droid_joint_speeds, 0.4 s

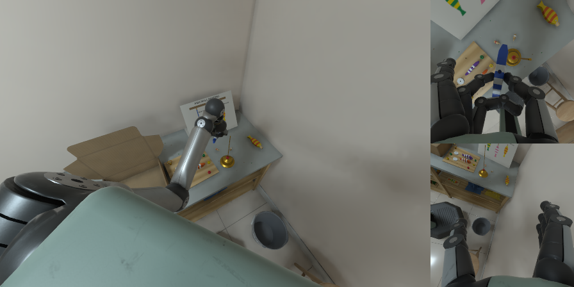R joints 64 117 -62 114 -45 44 126, 413 -467 548, 50 58 -65, 87 -35 35, 126, tips 0 -75 145, 23 74 147, 0 74 147, -23 74 147. L joints 20 -1 -1 103 -13 -106 109, 606 213 313, 30 4 -95, 10 -100 -1, 12, tips 0 10 145, 23 -85 142, 0 -20 144, -23 22 97. Torso joints 927. Base. Head 23 52. Camera 123 26 887, 57 24 -78, 39 -92 0

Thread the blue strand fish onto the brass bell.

[0.00, 0.00, 0.00, 0.00, 0.00, 0.00, 0.00, 0.00, 0.000, 0.000, 0.000, 0.000, 0.000, 0.000, 0.000, 0.000, 0.000, 0.000, 0.000, 0.000, 0.04, 0.05, -0.21, -0.03, 0.08, -0.01, 0.28, 1.00, 0.000, 0.000, 0.000, 0.000, 0.000, 0.000, 0.000, 0.000, 0.000, 0.000, 0.000, 0.000, 0.000, 0.000, 0.000, 0.000, 0.00, 0.00]
